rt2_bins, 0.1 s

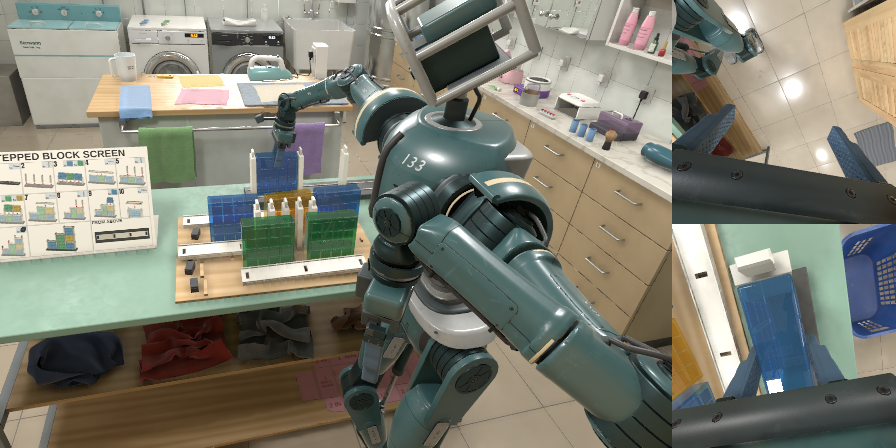R 239 -767 152, 21 1 -98, 3 -100 0, 50. L 239 301 373, 0 -1 -100, 57 82 0, 110. Base. Camera 449 733 855, -24 -81 -53, -97 24 7

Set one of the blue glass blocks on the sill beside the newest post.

0 128 128 126 128 128 128 163 128 128 128 128 128 128 0 128 128 128
